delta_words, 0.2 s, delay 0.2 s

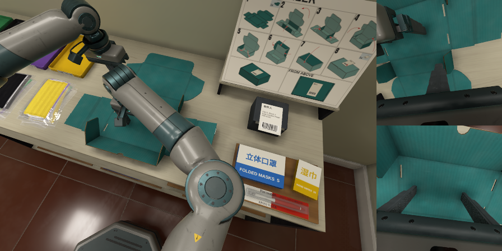R -168 614 299, 0 100 1, -96 0 28, 128. L -241 537 437, 11 99 -3, -93 11 34, 0. Base. Camera 629, 0 90 44, 100 0 0

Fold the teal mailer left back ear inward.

R right 1 down 20 near 1 tipaway 0 open 1 L left 79 up 13 away 21 tipaway 2 cw 34 tipleft 3 B500500500
